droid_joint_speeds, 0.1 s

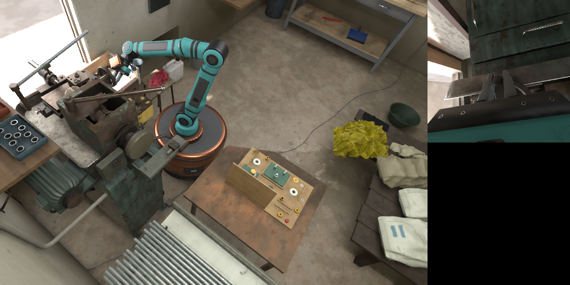R joints 73 -18 130 55 63 -97, 344 -369 912, 77 0 -64, 0 100 0, 19. Base. Camera 1039 720 2077, -52 -25 -82, -58 80 13

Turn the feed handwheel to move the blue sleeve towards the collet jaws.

[0.00, 0.00, 0.00, 0.00, 0.00, 0.00, 0.86, 0.000, 0.000, 0.00]
